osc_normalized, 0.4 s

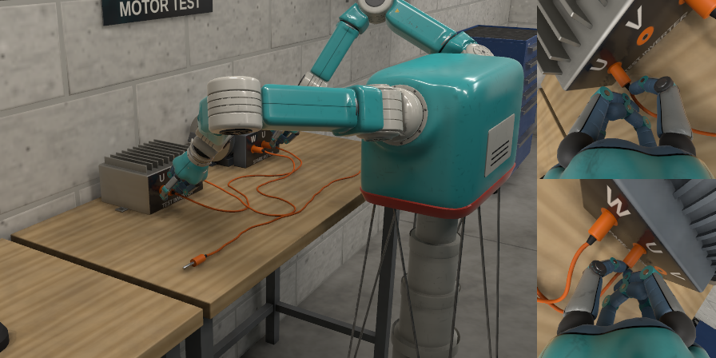R 536 -85 57, 54 4 -84, 7 -100 0, 0, tips 0 -10 121, -12 0 96, 0 2 117, 17 0 76. L 508 379 54, 61 2 -79, 5 -100 1, 30, tips 0 14 115, -12 0 96, 0 -30 123, 17 0 76. Base. Camera -494 1421 600, 54 -77 -34, -82 -58 1

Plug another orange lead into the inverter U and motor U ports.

[0.000, 0.000, 0.000, 0.000, 0.000, 0.000, 1.00, 0.000, -0.017, 0.000, 0.000, 0.000, 0.000, 0.000, -0.037, -0.028, 0.000, 0.000, 0.000, 0.000, 0.000, 0.000, 0.000, 0.000, 0.000, 0.56, 0.000, -0.056, 0.009, 0.000, 0.000, 0.000, 0.000, 0.000, 0.000, 0.000, 0.000, 0.000, 0.000, 0.000, 0.000]
